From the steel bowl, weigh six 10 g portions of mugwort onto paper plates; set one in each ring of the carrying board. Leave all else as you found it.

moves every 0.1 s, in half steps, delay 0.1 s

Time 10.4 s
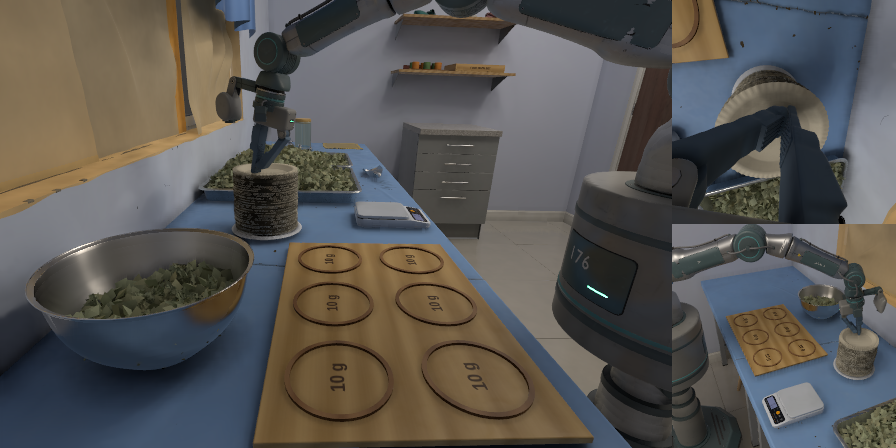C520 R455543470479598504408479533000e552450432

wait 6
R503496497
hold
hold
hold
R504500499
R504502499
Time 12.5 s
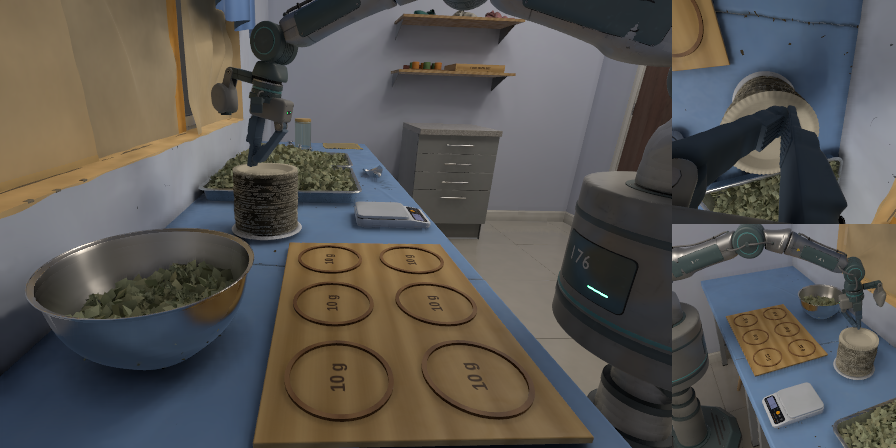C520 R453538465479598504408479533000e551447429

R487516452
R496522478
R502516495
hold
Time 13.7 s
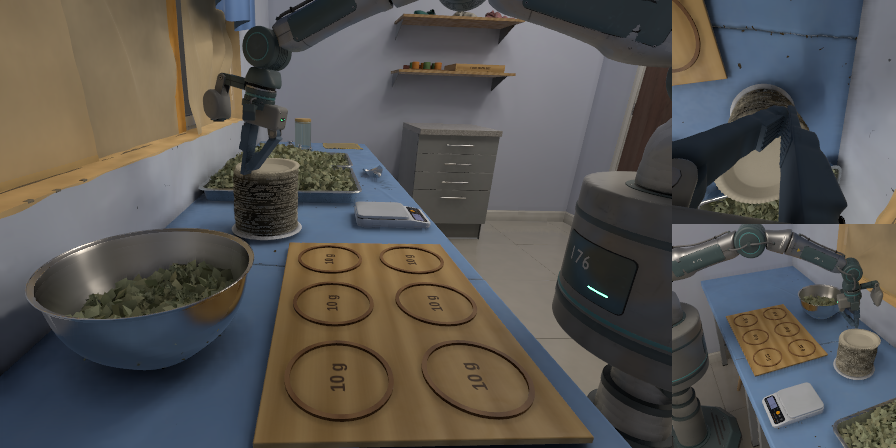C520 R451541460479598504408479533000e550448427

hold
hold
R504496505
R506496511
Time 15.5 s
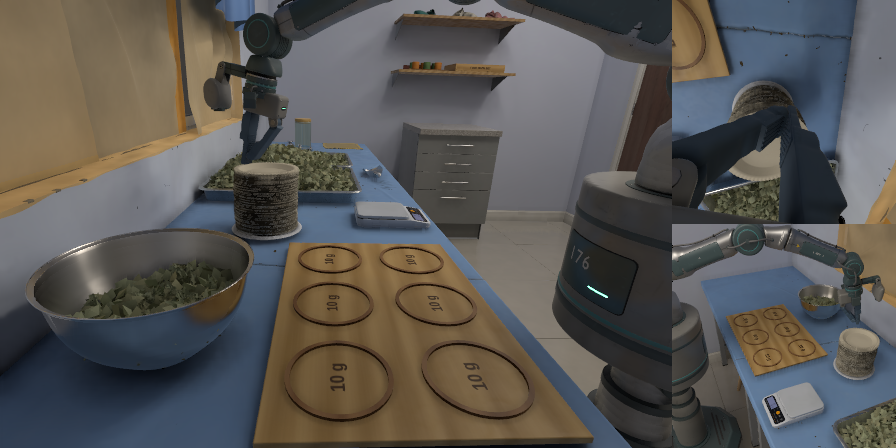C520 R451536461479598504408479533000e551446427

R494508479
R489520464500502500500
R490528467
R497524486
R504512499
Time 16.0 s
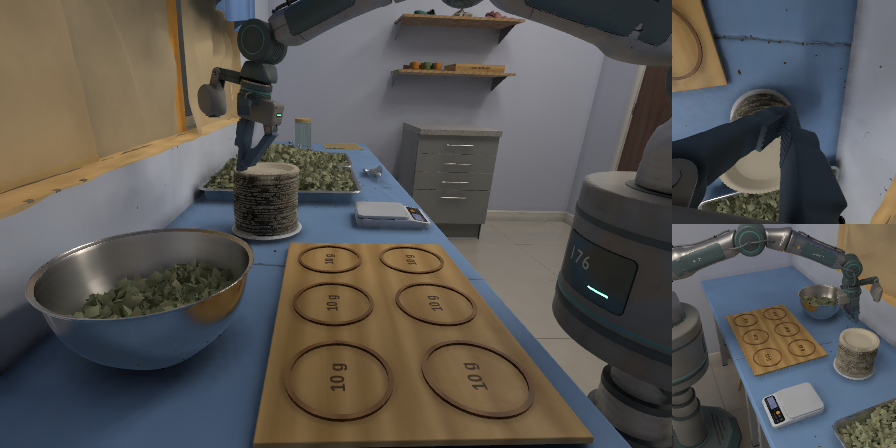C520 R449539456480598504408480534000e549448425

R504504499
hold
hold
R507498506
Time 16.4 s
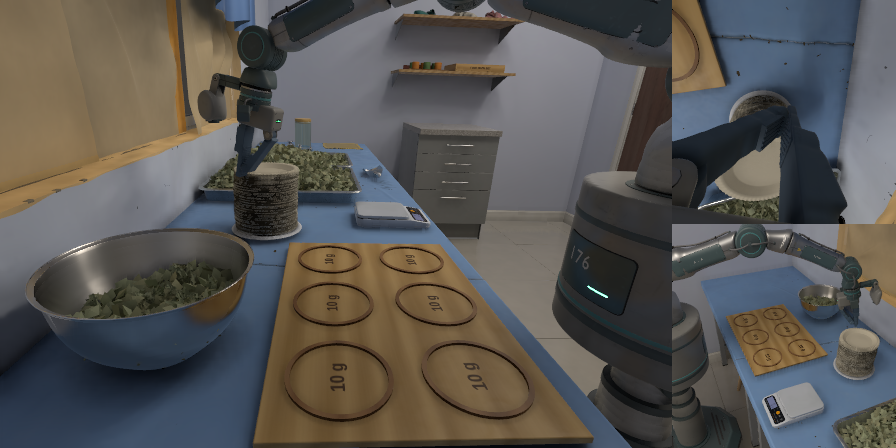C520 R449541456479598504408479534000e549449425

R511498517
R514496527
R513492529
R509494520
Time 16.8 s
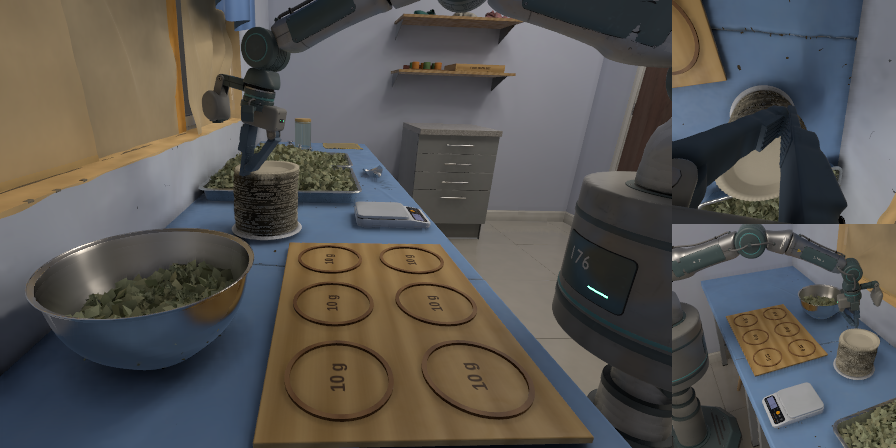C520 R451541460479598504408479534000e550449427

hold
R503498497
hold
hold
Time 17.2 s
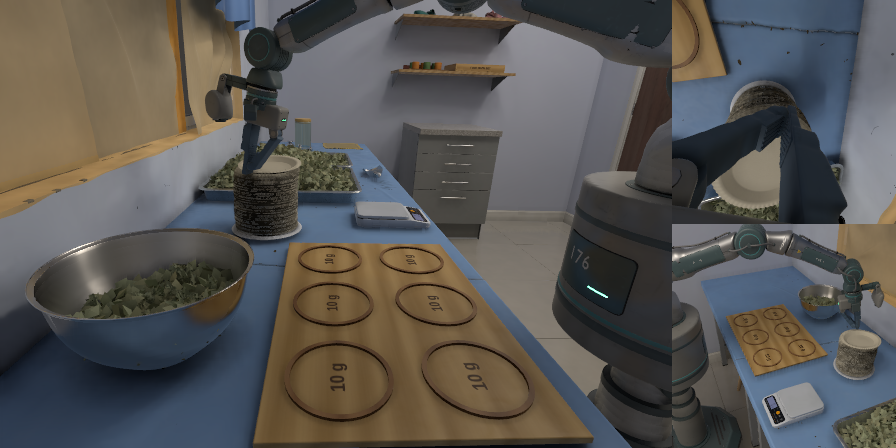C520 R451541462479598504408479534000e550449428

R507496506
R509496514
R509496512
hold
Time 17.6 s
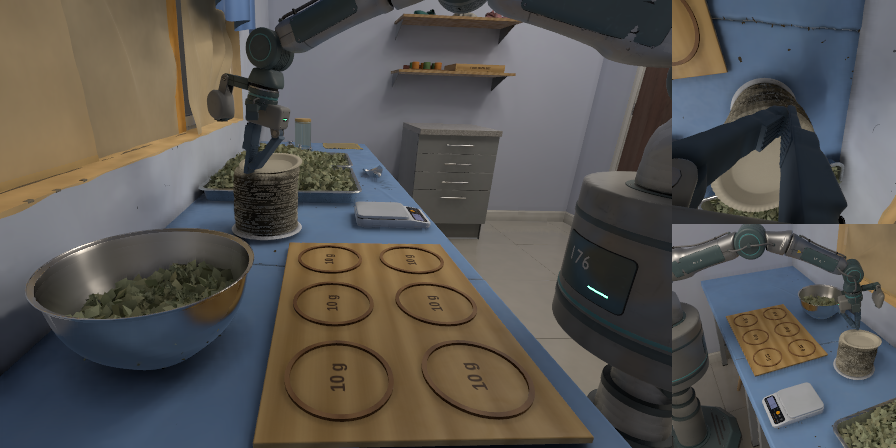C520 R452541464479598504408479534000e551449429

hold
hold
R502494495
R501490491
R500474489
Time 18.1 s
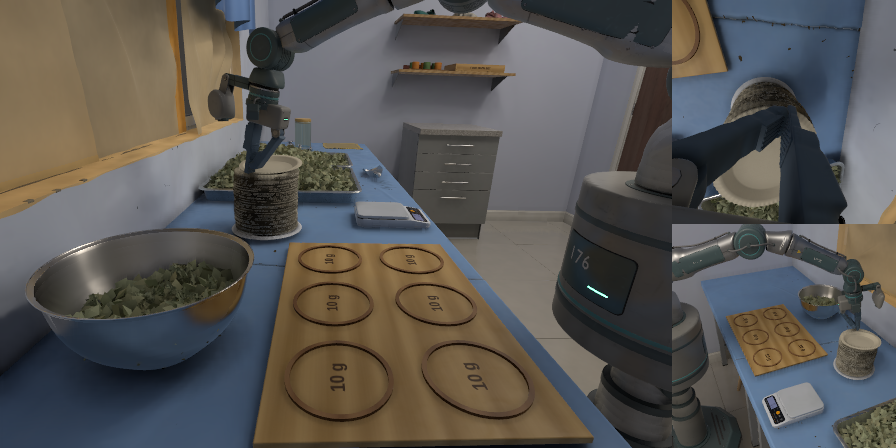C520 R452541463479598504408479534000e551449429

R500460494
R501466497
R504484499
hold
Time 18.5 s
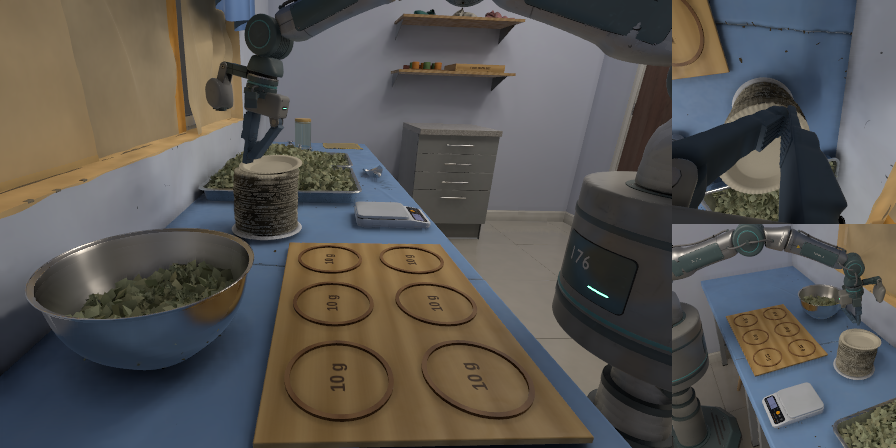C520 R452535463479598504408479534000e551447428

hold
hold
R511492513517500505500
R519486529533498507500
R523480534540496511500
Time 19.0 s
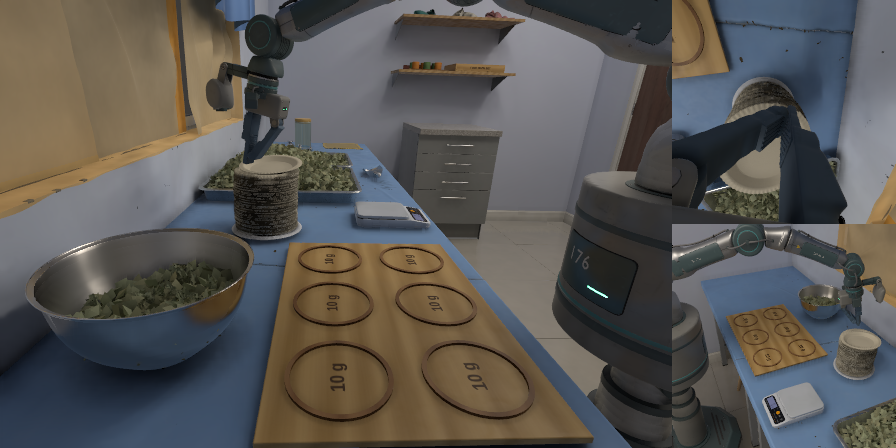C520 R452536464479597507409478534000e552445427

R523480534537494514500
R522484532533490516500
R522482532529486517500
R521482531525484519500
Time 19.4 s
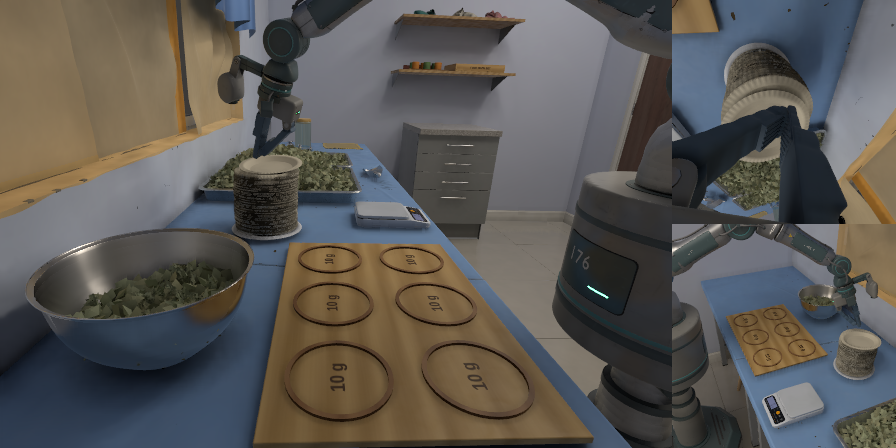C520 R456533471469591529410462522000e557432424

R522480531521482520500
R523482527517480520500
R522484527512480520500
R523486525505478521500
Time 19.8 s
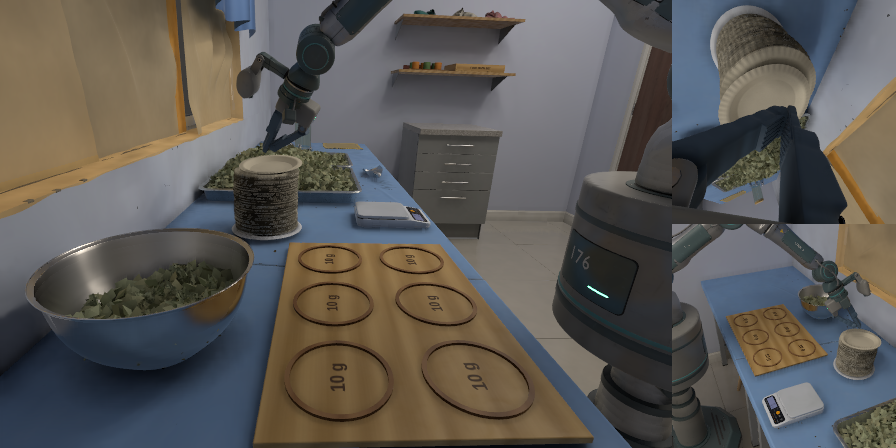C520 R460530477453580537415448504000e564424424

R522488526502478520500
R521488524500480518500
R519492519497480517500
R521496517494480517510
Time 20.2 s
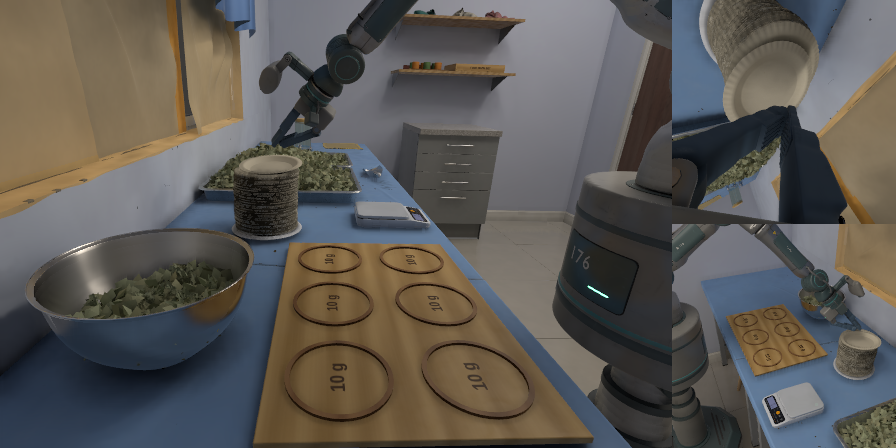C520 R464528483438572531423437491000e570420430

R522498517490476515507
R522498522487474517509
R525500521485472515500
R526502522484472514503
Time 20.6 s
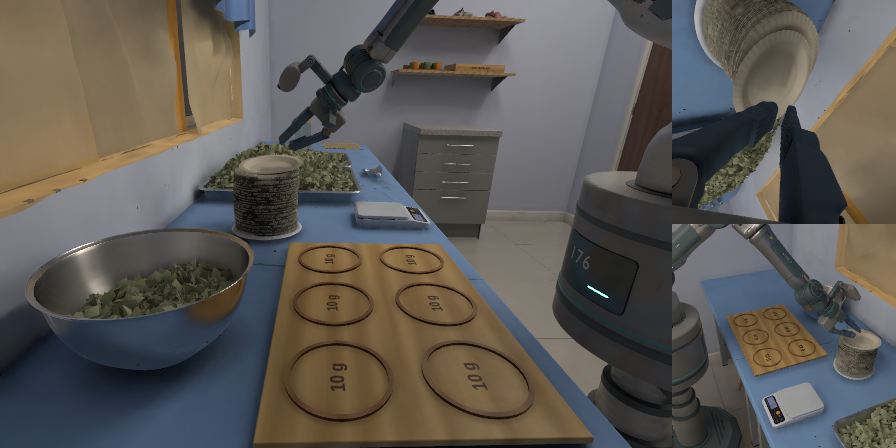C520 R468527487426565516433428483009e574420438

R526502521484470512500
R525502522483468511504
R524502521483466508500
R527502521485464506503
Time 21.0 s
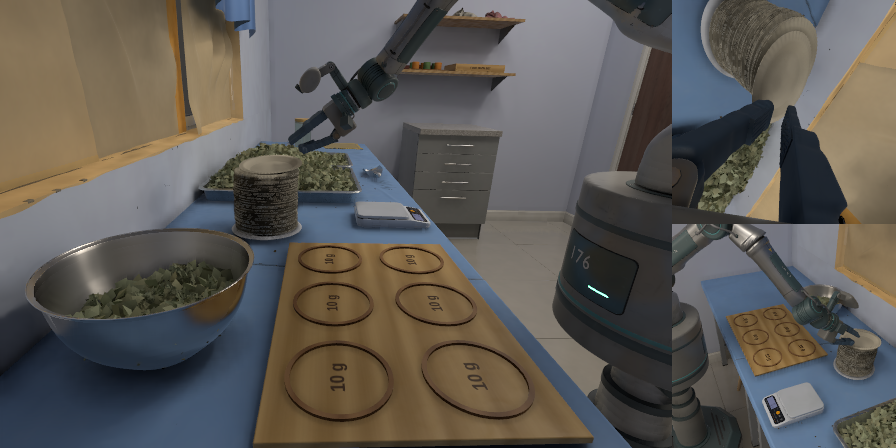C520 R472528491420560493443421479016e578426449

R529504519487462501500
R530504519488462499503
R530506517491462495500
R526504516494468493500
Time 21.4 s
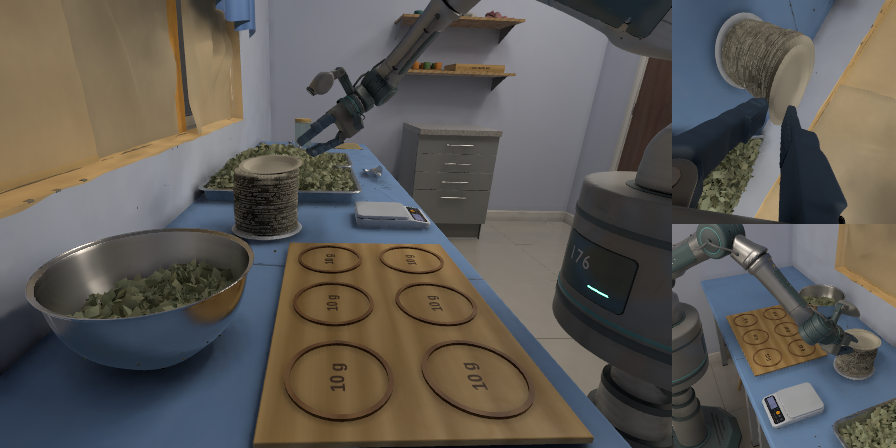C520 R478530496425557468449418473022e579437460

R517500507498480495500
hold
hold
hold
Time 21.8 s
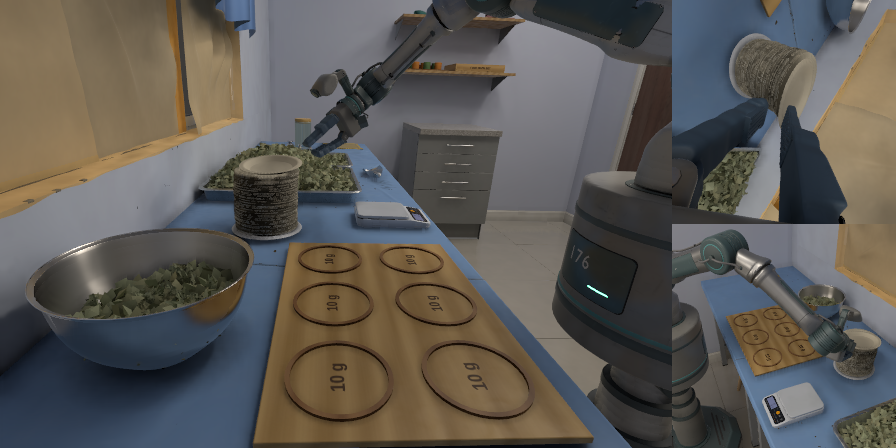C520 R481531498433559455451419467022e579444465

R484512485497500505500
R467526469496500507500
R461532461496500507500
R467518467497500505500
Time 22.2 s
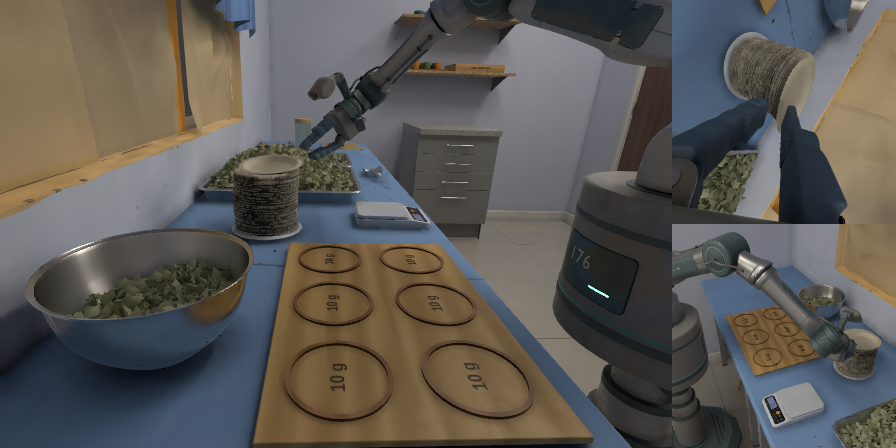C520 R478533495432557454453418469022e577447465

R475508476
R480500482
R484490487
R490482489
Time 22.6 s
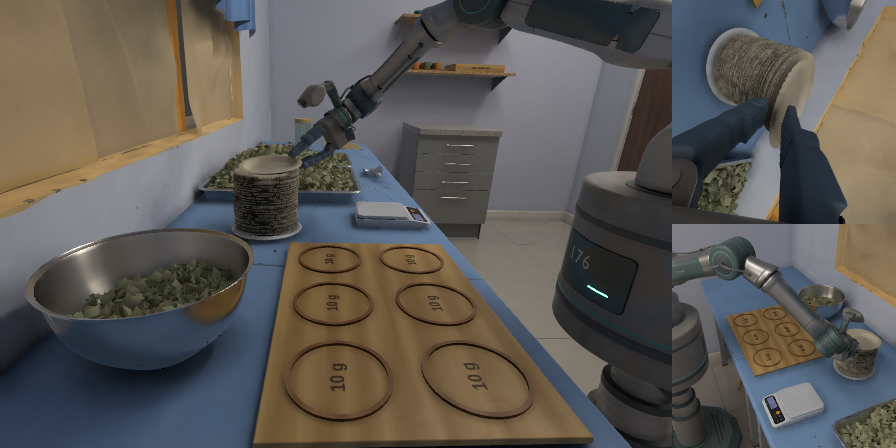C520 R472537490431555453454416470022e573450463

R495484492
hold
hold
R502498497500500500479
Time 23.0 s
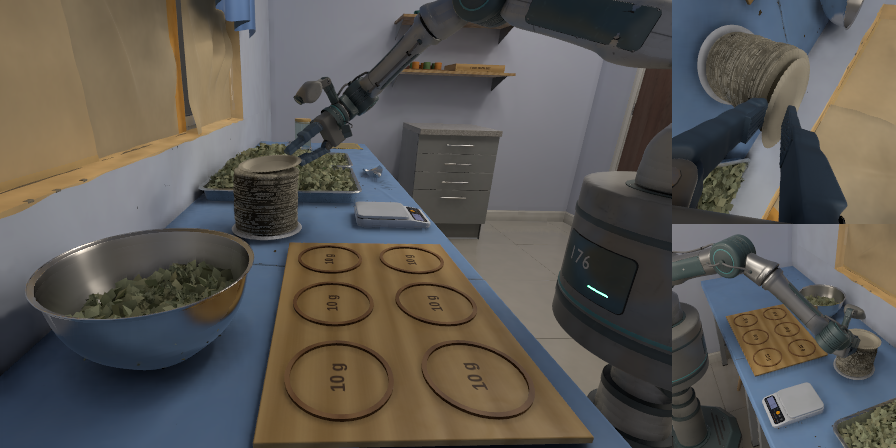C520 R470535489430555453454416470022e573449462

hold
R502496497
hold
hold
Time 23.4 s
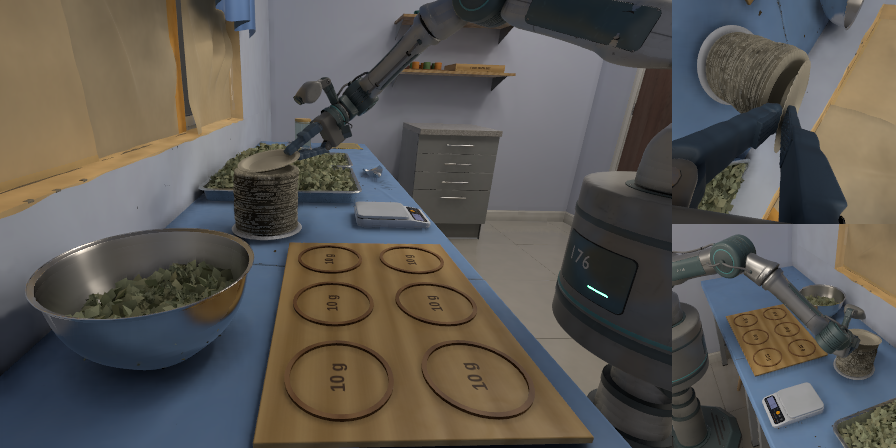C520 R470534489430555453454416470004e573449462

hold
R503496499499500502500
R504476501492500512500
R507456500486500522500
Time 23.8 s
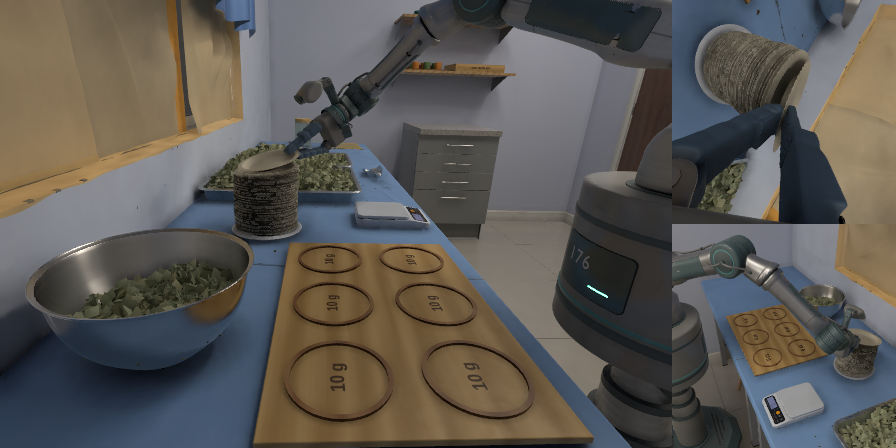C520 R470534489429553453456415471004e573449462

R511444502483500530500
R511444502483500530500
R506460502487500520500
hold
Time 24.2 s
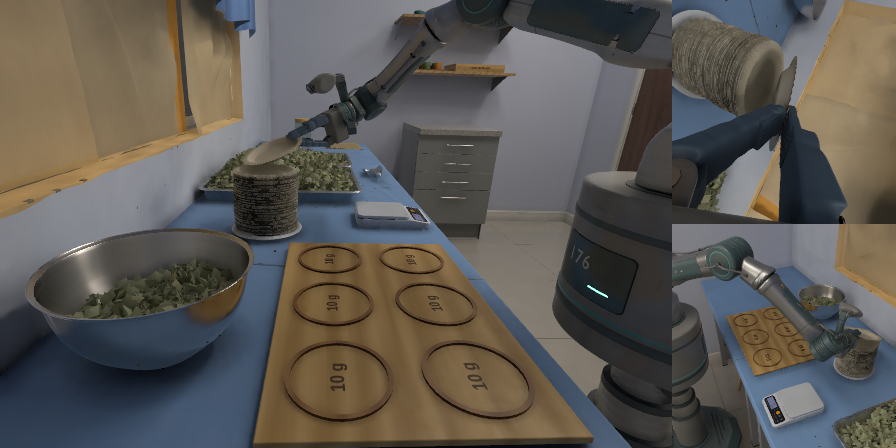C520 R471524490421533448472406481002e576450465

hold
hold
hold
R542488516499510502500
R582484532499518502500
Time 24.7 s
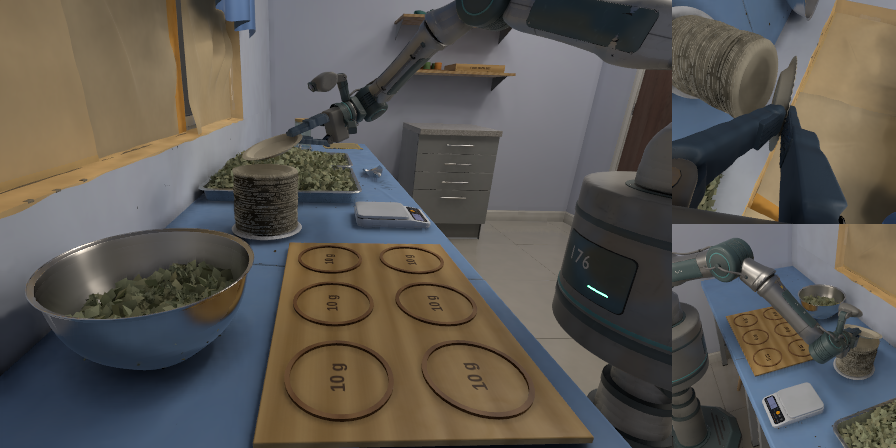C520 R471523490421531447474405483002e576450465

R611484541500524504500
R610496536499524502500
R604512533499524502500
R605524530500524500500
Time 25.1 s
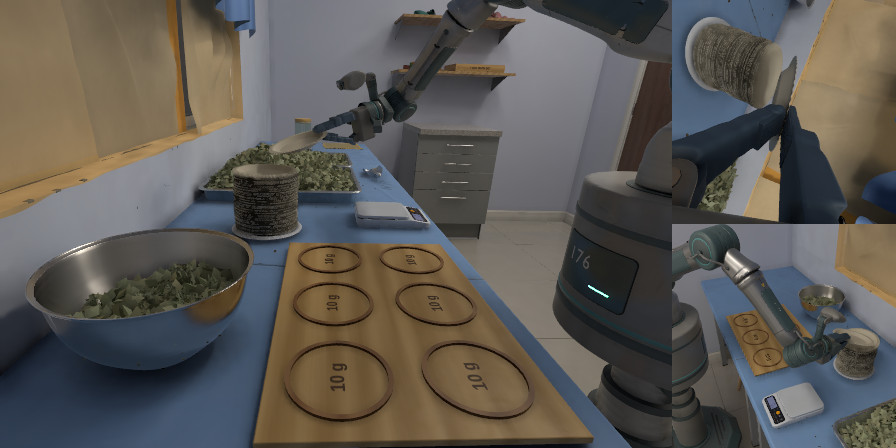C520 R489522497413529460474404488002e587438467

R604536525499524502500
R603544521499524502500
R600550516499522502500
R600550513500522500500
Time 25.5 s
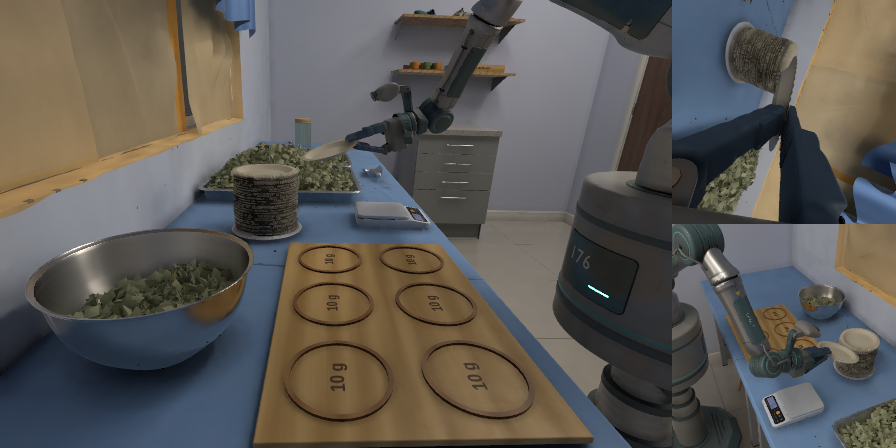C520 R509528503407527475474404493002e597434471

R600550509500524502500
R601550506500524502500
R600552503500524502500
R600550501500524502500
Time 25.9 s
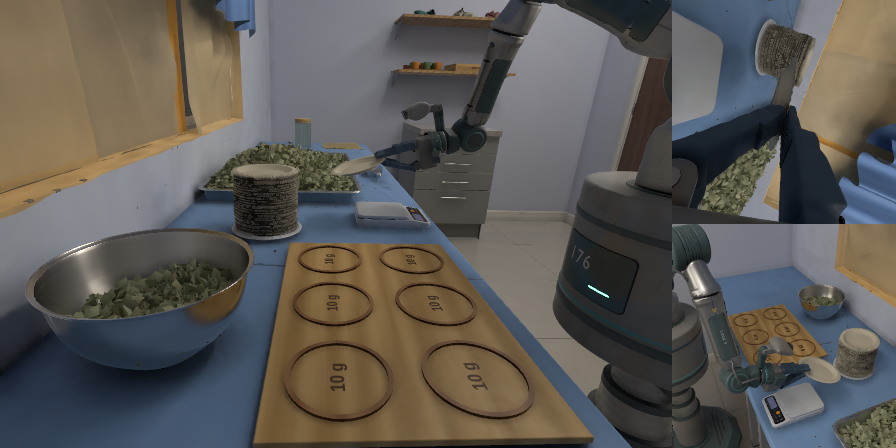C520 R529539506404526491475403497002e607436476

R600550497500524502500
R592548494498522502500
R560532494498516500500
R526512496500506500500
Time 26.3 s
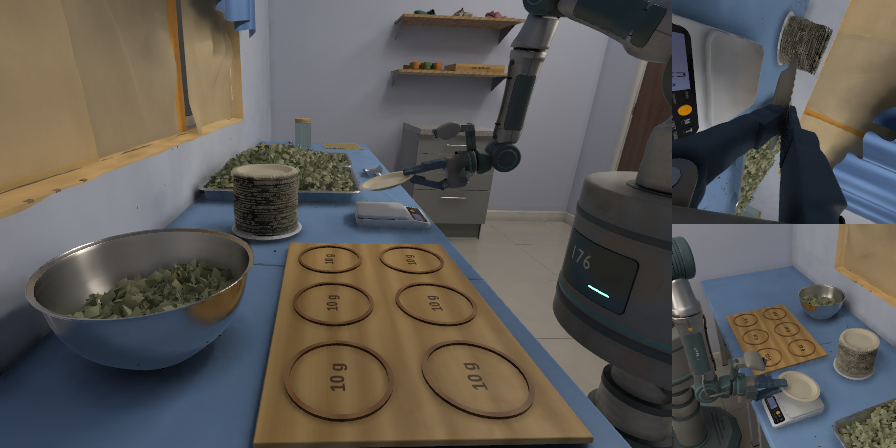C520 R549549506403524507476403502002e617441483

R502498498
hold
hold
hold
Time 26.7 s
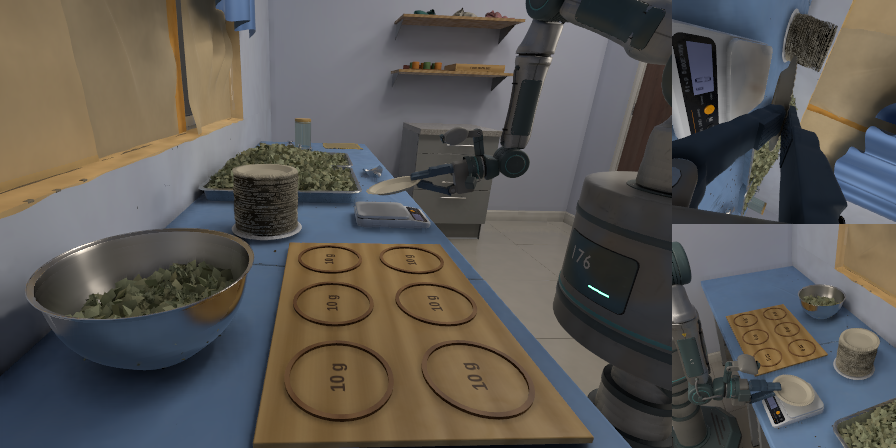C520 R552551506403524509476403502002e619443484

R484518500499500494500
R468538501499500490500
R470546501
R488538499499502494510
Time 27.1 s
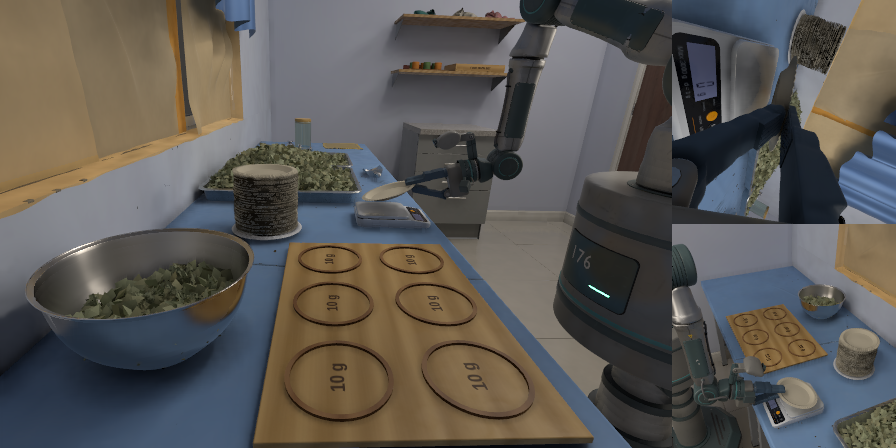C520 R547556506404528509472404503002e616444484

R504528500499502490500
R510524501498500482520
R510526503498500478500
R508528501498500478500
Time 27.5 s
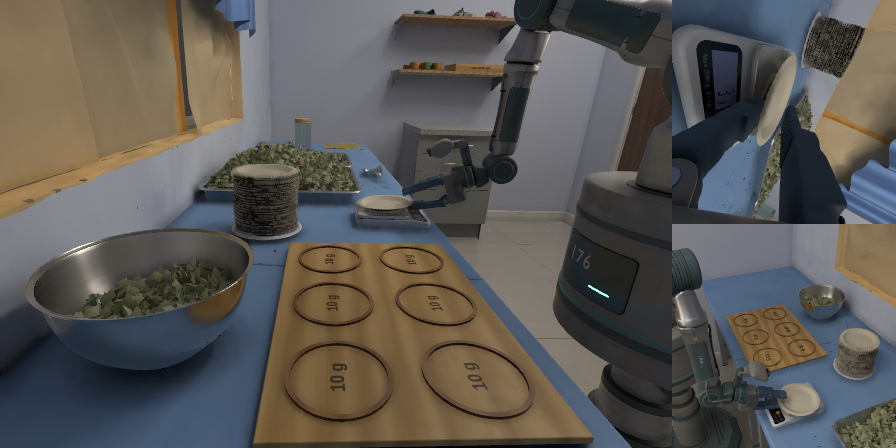C520 R547563506407536509464407504026e614447484

R504518500499500486500
R506506499
R518498498
R532498497
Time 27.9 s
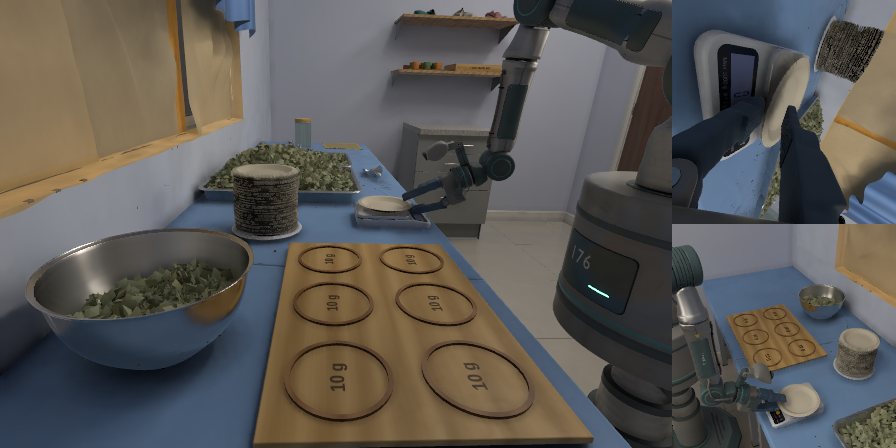C520 R548566507410543508457410504026e613446484

R542496496
R540496494
R526496495
hold
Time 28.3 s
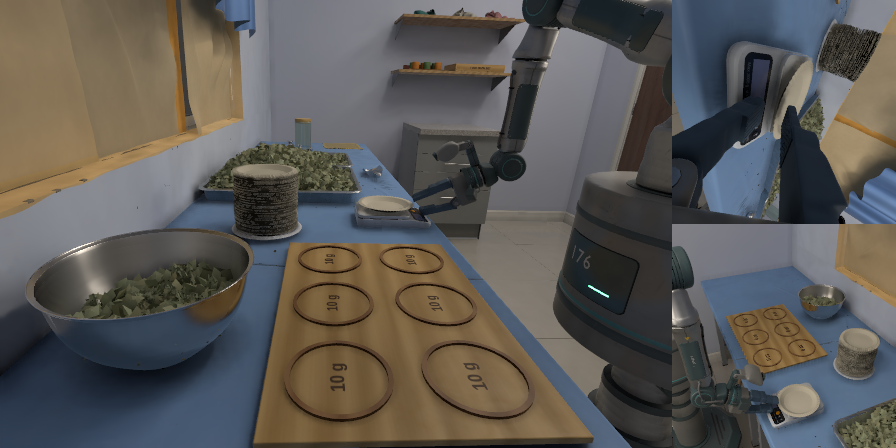C520 R556566506410543509457410505026e618445485

hold
hold
R502498498
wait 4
R503498508503512490497
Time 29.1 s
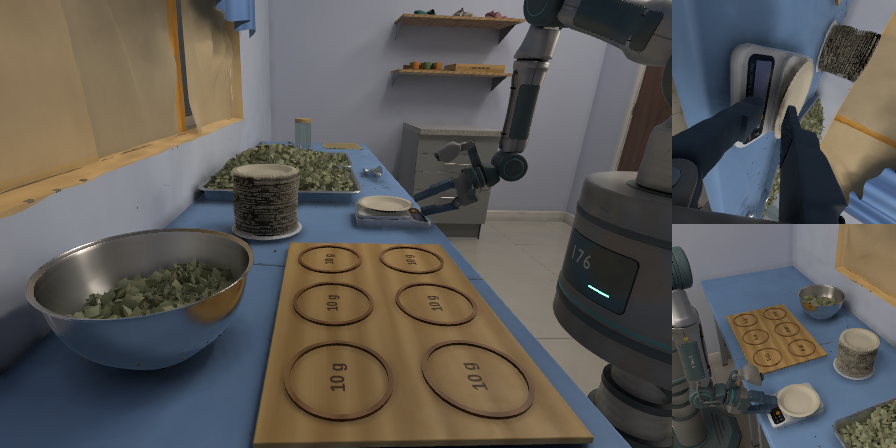C520 R556566506410543508457410504026e619445485

R504498516506522479493
R504496518505530473500
R507498517503530473489
R508498517502530473500
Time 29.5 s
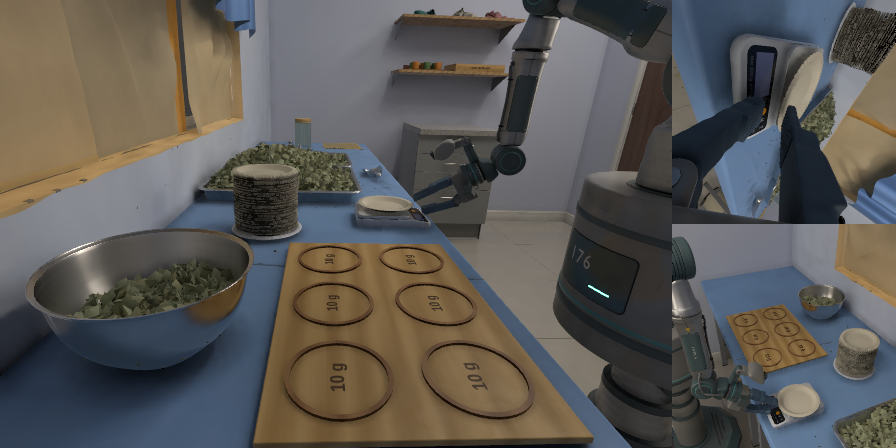C520 R556566509417552520448415508026e615439481

R507498519498530471486
R508496518497530472500
R508496516496530472497
R509496516494530472500
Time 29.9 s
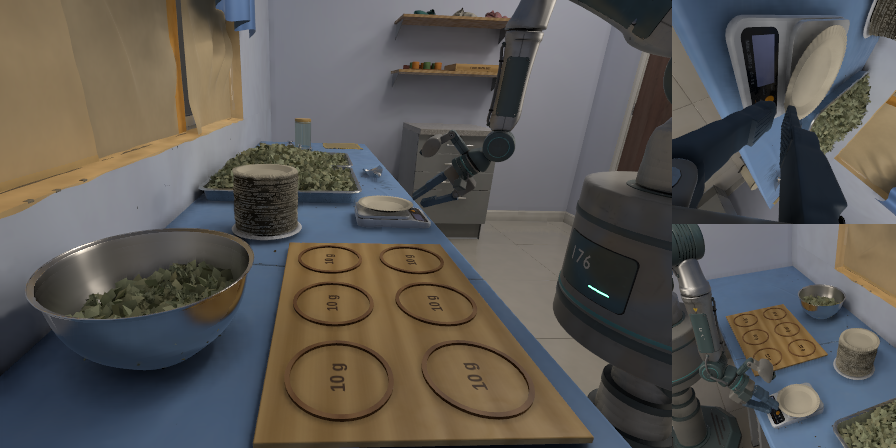C520 R557567513434567535436426520012e607431474

R508496516491528473500
R510496517488528475500
R509496515487528475492
R510494515486530476500
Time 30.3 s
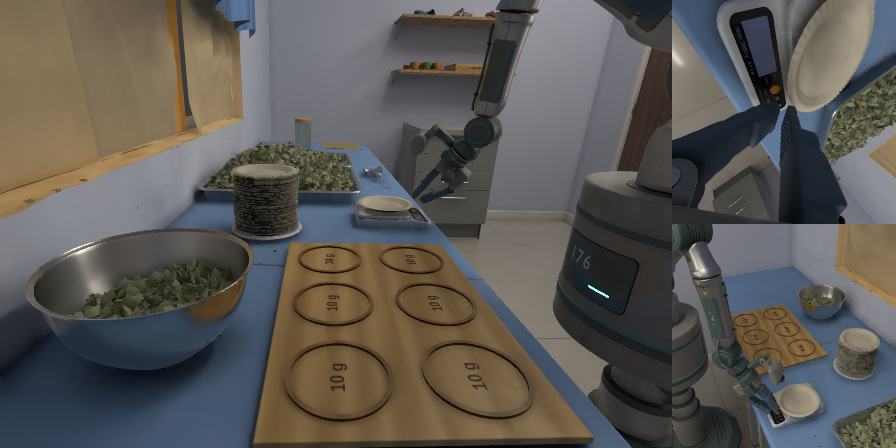C520 R559567516455579541429440538008e601425466

R508494511485528479500
R503494507490518488500
R501496502
R501498499499500499500
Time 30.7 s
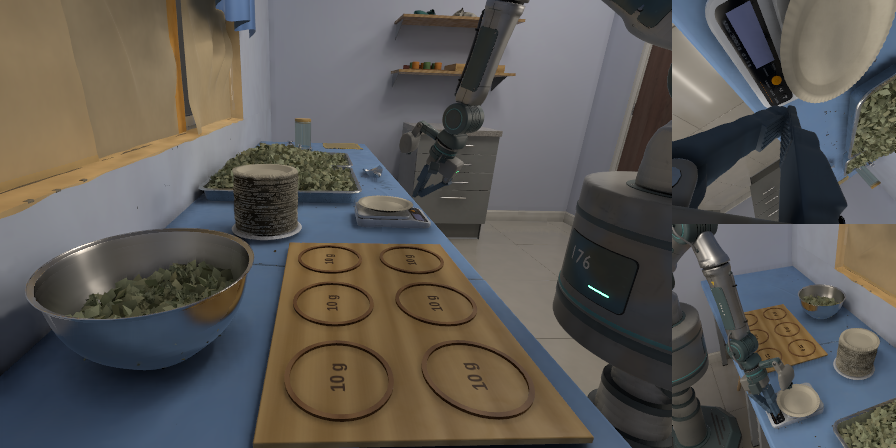C520 R560566519474588540430454555000e597422462

hold
hold
hold
R504496496504492502500
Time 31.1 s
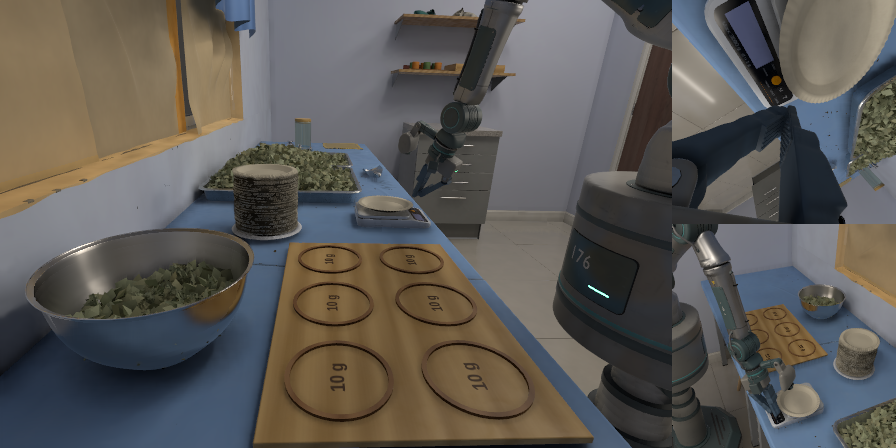C520 R560566519475589539430455556000e597422462

R506494495507482505500
R507494493507478507500
R506496492503478510500
R506498491501478512500
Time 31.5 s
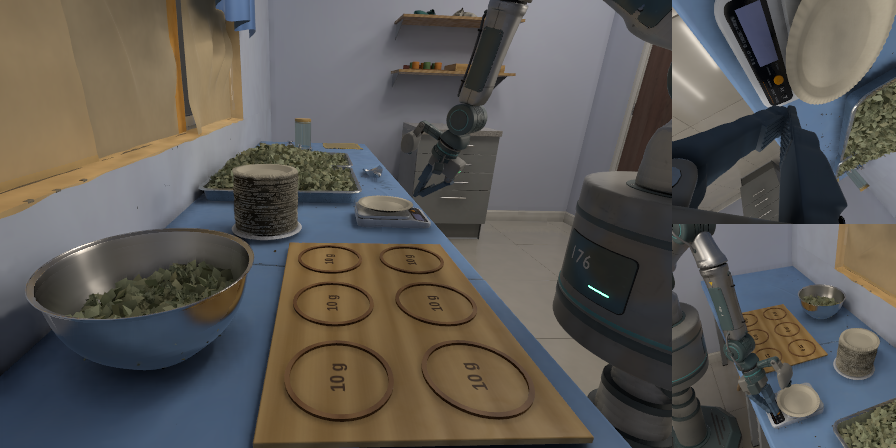C520 R561566518469586539426452547000e599422463

R505496489499478513500
R504496488496478512500
R503496489494478513500
R502498487493476513500
